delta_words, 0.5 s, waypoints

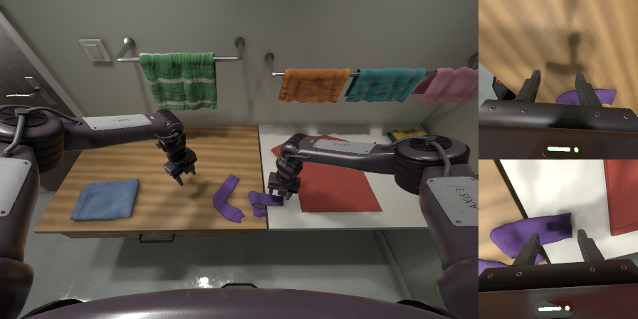R 164 720 373, 0 100 -1, 97 0 -23, 60. L -210 661 423, 1 100 0, 63 0 78, 55. Base. Head 0 52. Camera 1554, 0 79 61, 100 0 0

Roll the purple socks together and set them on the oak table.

R left 10 down 38 away 1 ccw 4 tipright 1 close 10 L right 0 B500500500 E500500
